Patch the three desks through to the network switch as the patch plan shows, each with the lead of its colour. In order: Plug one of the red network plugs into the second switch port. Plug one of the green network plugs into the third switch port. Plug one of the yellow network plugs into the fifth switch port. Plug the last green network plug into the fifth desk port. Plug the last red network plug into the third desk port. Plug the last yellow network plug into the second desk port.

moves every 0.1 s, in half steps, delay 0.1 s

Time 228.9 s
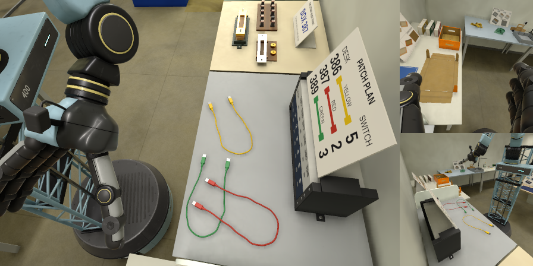C556 R442581273475546415403485521152t500408676i530590678m500590678r470590678e421447371

hold
Ri500503499r500503499
Ri500513494r500513494
Ri500520490r500520490
Ri500528482r500528482
Ri500522485r500522485
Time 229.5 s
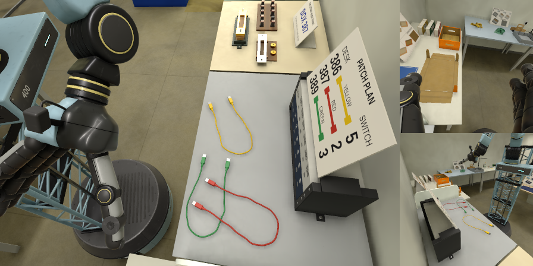C556 R442581273475546415403485521152t500408676i530605672m500590678r470605672e421447371

Ri500515489r500515489
Ri500508494r500508494
hold
hold
Re498498492
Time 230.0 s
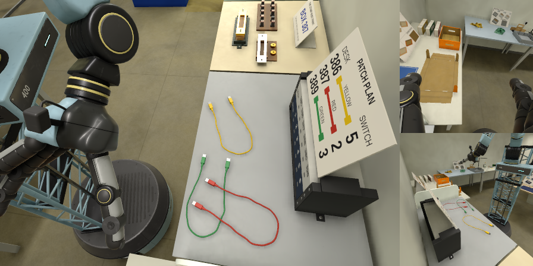C556 R442581273475546415403485521152t500407676i530624657m500590678r470624657e421447371

Re494494480
Re492494471
Re491494470
Re492494471
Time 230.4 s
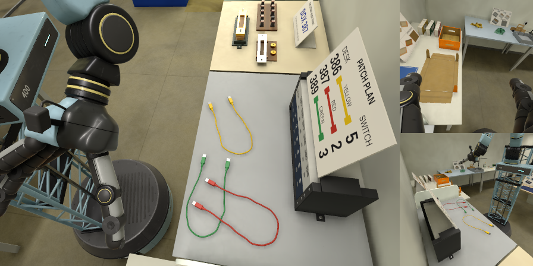C556 R442581273475546415403485521152t500407676i530625657m500590678r470625657e420446367

Re492494471
Re492494471
Re491496473
Re491496473
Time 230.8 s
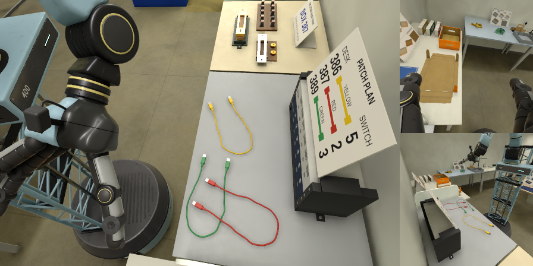C556 R442581273475546415403485521152t500407676i530625657m500590678r470625657e418445361

Re491496473
Re493496474
Re493496474
Re493498474
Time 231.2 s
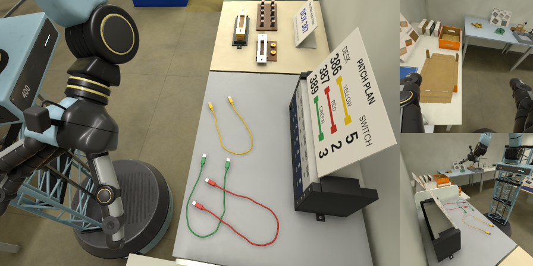C556 R442581273475546415403485521152t500407676i530625657m500590678r470625657e416444355

Re492498476
Re492498476
Re493498474
Re495498475
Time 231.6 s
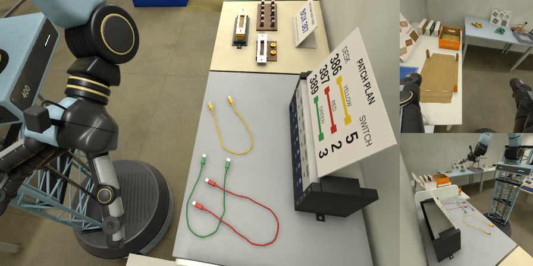C556 R442581274475546415403485521152t500407676i530625657m500590678r470625657e414444350

Re494500477
Re492500476
Re493500474
Re495500475
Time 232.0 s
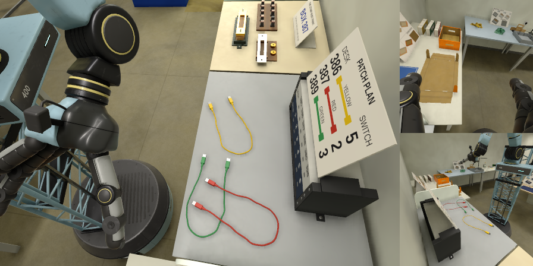C556 R442581274475546415403485521152t500407676i530625657m500590678r470625657e413444344

Re495500475
Re492502476
Re492502476
R498498499e493502474
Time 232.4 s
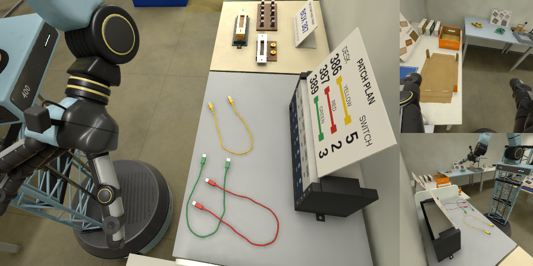C556 R442581274475546415403485521152t500407676i530625657m500590678r470625657e412444339

Re495502475
Re495502475
Re493504474
Re494504472
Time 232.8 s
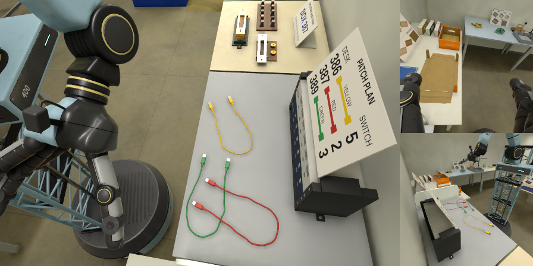C556 R442581273475546415403485521152t500407676i530625657m500590678r470625657e410444334

Re494504472
Re494506472
Re494506472
Re494506472
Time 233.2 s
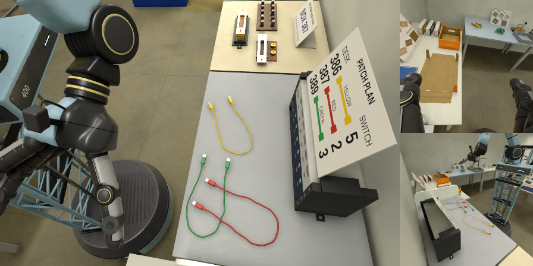C556 R442581273475546415403485521152t500407676i530625657m500590678r470625657e408445328

Re492508471
Re491508470
Re494508470
Re495508468
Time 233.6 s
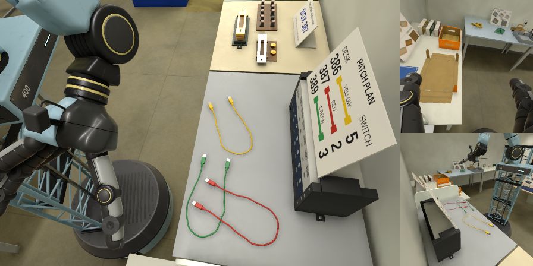C556 R442581273475546415403485521152t500407676i530625657m500590678r470625657e407446322

Re495510468
R506502499499498502500t500503500m500497500e497512475
R515502503496494502500t500507500m500493500e507508485
R529502507495486504500t500510500m500490500e518510495
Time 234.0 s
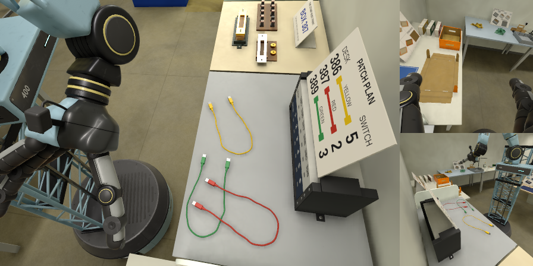C556 R443581273475545414403484520152t500409676i530625657m500588678r470625657e405448315

R545506512496478507500t500511500m500490500e527514496
R560510515492472509500t500510499m500490499
R575512520489464510500t500508499m500490499
R587516528488458511500t500507499m500489499
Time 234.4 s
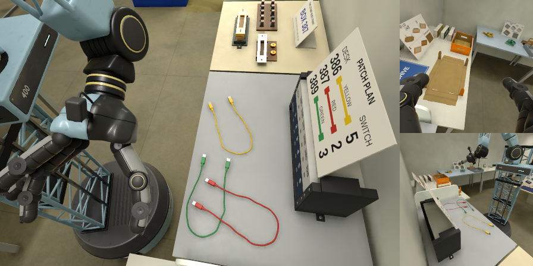C556 R454582276489540409402479503130t500422676i530625657m500575678r470625657e411452314

R591518533487454513500t500506500m500489500e559536498
R593520537484452514500t500507500m500489500e562542497
R595524538481450511500t500507500m500489500
R591528540478450507500t500508500m500489500
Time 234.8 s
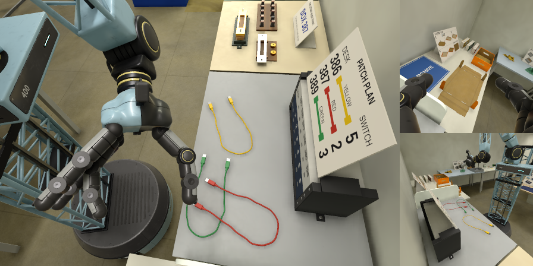C556 R475586283517531406409468473109t500429676i530625657m500562678r470625657e424459314

R587528542478448505500t500509500m500488500
R583530542477448502500t500509500m500488498e561554501
R578532541478448498500t500509500m500488493e560560496
R576534545480446494500t500509500m500488488
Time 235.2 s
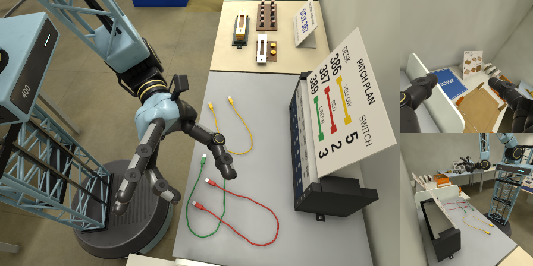C556 R495592292549517415425459448086t500438676i530625657m500548677r470625657e438470315

R576534549482444491500t500509500m500489485
R573532552487444487500t500509500m500490489
R571530556491444485500t500509497m500490494
R570528557494444484500t500511492m500490498
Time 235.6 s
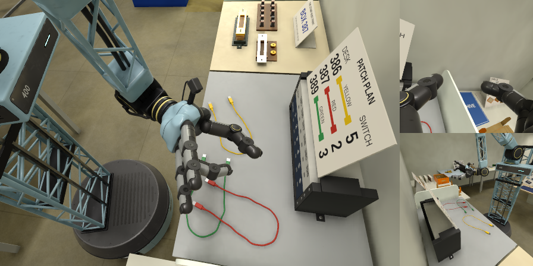C556 R512599303579504439447456428062t500447676i530625657m500533661r470625657e450483315

R570524557495444482500t500512487m500494499
R567520558495444482500t500511484m500494499
R565516559492444483500t500510488m500495500
R557512559488442482500t500509493m500496500
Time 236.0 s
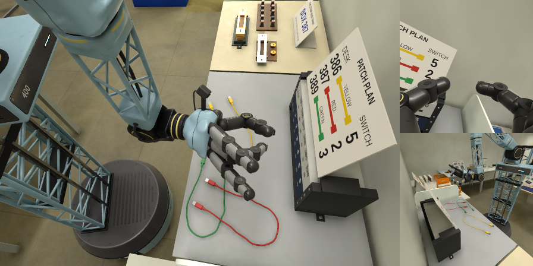C556 R528603317596491475474458413039t500463662i530625657m500525660r470625657e457494316

R547512557485442483500t500507498
R535512553484442485500t500506500
R525514550478444486500t500505501
R516518546474444488500t500503501
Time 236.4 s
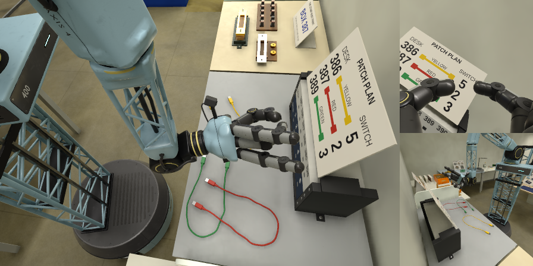C556 R538606331596478518505449414027t500471657i530625657m500522660r470625657e464504318

R506522542472446489500t500504499i500498502m500494497r500498502e508532484
R496526536469448489500t500501500i500499500m500500501r500499500e490524446
R488530523465450492500t500503500m500501500e483518441
R485536516461450494500t500504499i500499501m500496499r500499501e495514475
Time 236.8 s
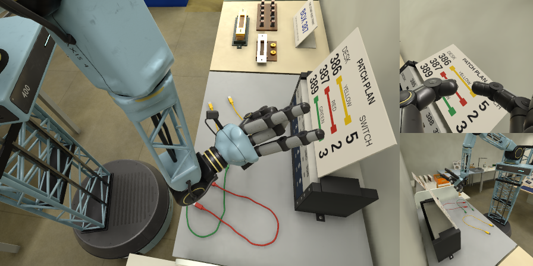C556 R538611341579479557530431434022t500474657i530623659m500519659r470623659e466511315

R484542514460452496500t500502500i500505496m500502500r500505496
R483546508456454498500i500505496r500505496
R482550495455456499500t500500501
R482552488456458502500
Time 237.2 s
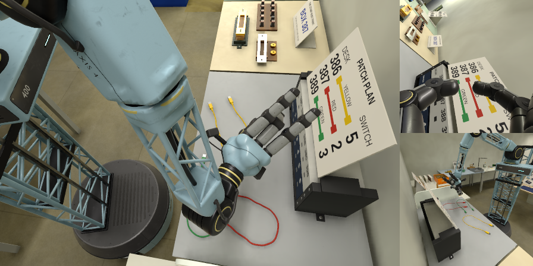C556 R534621344554499584544415471021t500476657i530624658m500521659r470624658e467514315

R483554482453460506500
R482556476453460510500
R481558471455460514500
R476560468458462518500
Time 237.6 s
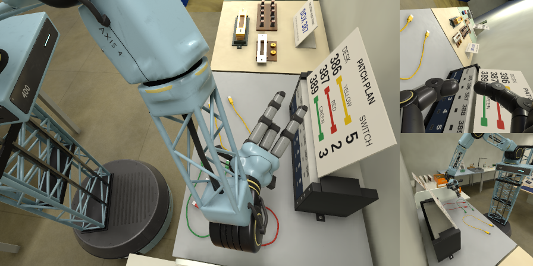C556 R529634340525530592550415514022t500476658i530625657m500522660r470625657e471515323

R470560469459462523500
R463558469462464530500
R460558467464466534500
R457558463464470537500
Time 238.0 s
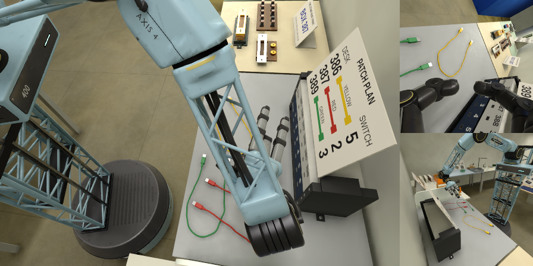C556 R520648332493557582555434551022t500476658i530625657m500522660r470625657e475521334

R456554462463474538500
R457548463463476535500
R462544466466480530500
R466540471472486525500
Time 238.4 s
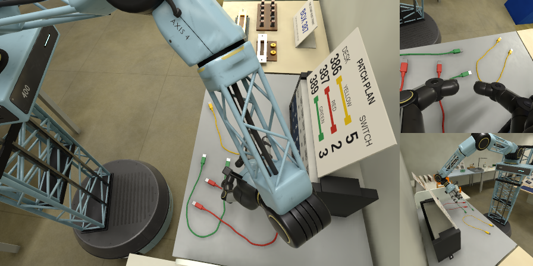C556 R510659324462569561557465575022t500476658i530625657m500522660r470625657e480533345

R472534477477490521500
R480528487483492515500
R486524496490496508500
R491516499495498504500
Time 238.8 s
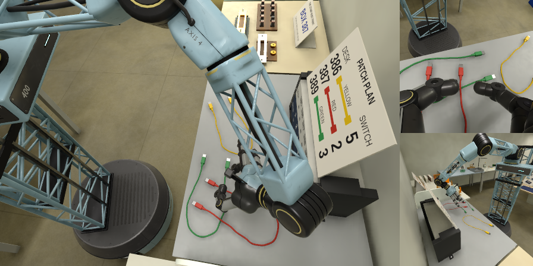C556 R505666319448571548555484582022t500476658i530625657m500522660r470625657e482542352

R496506500
hold
hold
hold
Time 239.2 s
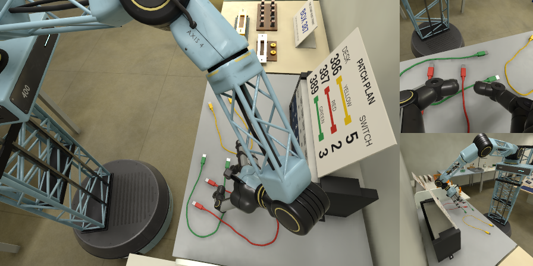C556 R504668319447571546554486583022t500476658i530625657m500522660r470625657e482544353

R496508502
R491516506
R487530513500498500500
R483542515500496500500
R479550517500496500500
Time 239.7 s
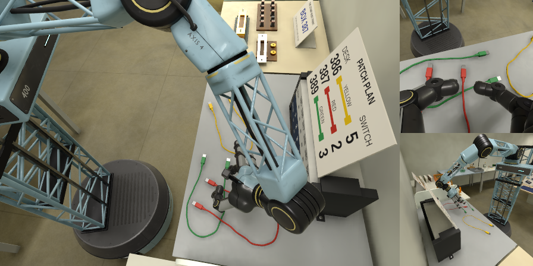C556 R502671320447571546554486583022t500476658i530625657m500522660r470625657e482546354

R482550517501496498500
R483546515501496498500
R484542514
R489536510500498500500
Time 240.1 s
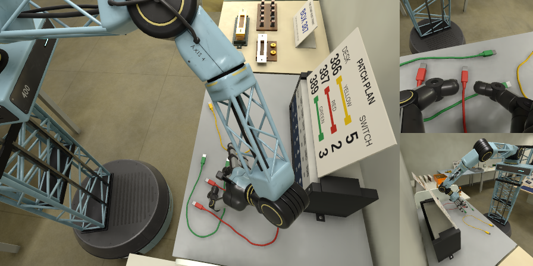C556 R498682324446571545551485585022t500476658i530625657m500522660r470625657e483552356

R492532509
R493526507
R495520504
R496514502
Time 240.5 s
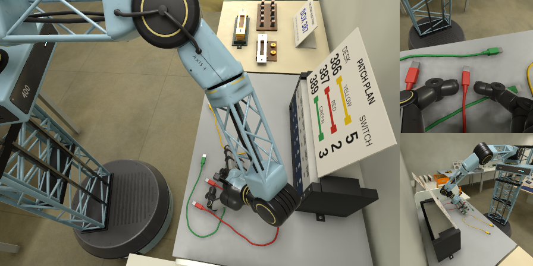C556 R496689326445571545550485585022t500476658i530625657m500522660r470625657e483557357

R497512501
R499512502
hold
Rt500498503
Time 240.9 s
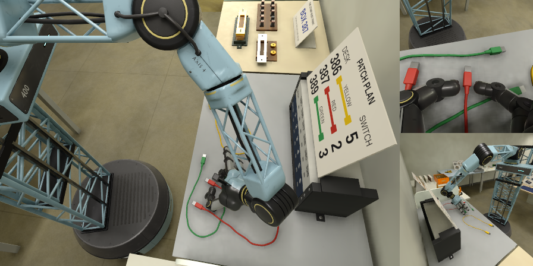C556 R496690326445571544551486585021t500478656i530625657m500522660r470625657e483558357

Rt500497503
Rt500500503m500499501
Rt500503502m500496500
Rm500495500
Rm500495500
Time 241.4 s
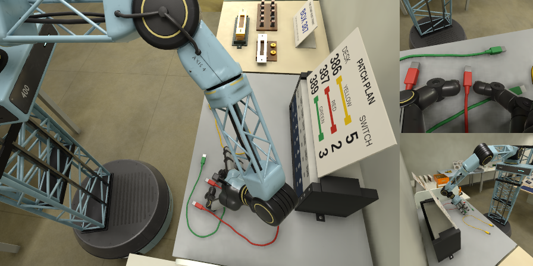C556 R496690326445571544551487585017t500479656i530625657m500520660r470625657e483558357

Rt500502502m500495500
Rt500502502m500495500
Rm500495500
Rt500502501m500499500
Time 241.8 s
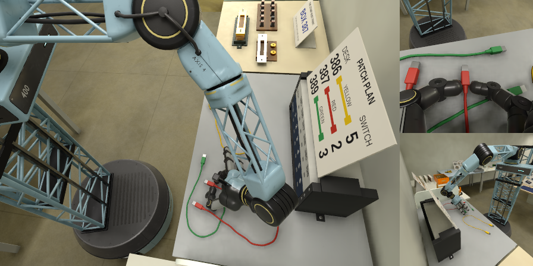C556 R496690325445571544551487585010t500482657i530625657m500515660r470625657e483558357

Rt500503499i500498502m500492496r500498502
Rt500508495i500494505m500483489r500494505
R500508504t500512493i500493506m500477484r500493506
R501498506i500492506m500478485r500492506
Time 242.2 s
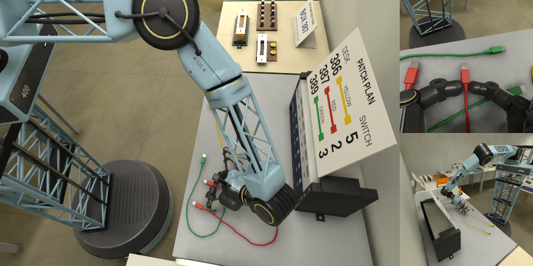C556 R496690326445571544551486585007t500482656i530621660m500513660r470622660e483558357

R503486507503504499500t500514494i500492506m500476485r500492506
R507470512500514500500i500492506m500478487r500492506
R512460518500524500500t500511495i500492505m500484491r500492505e499454490
R521462526500536500500t500508496i500492505m500490495r500492505
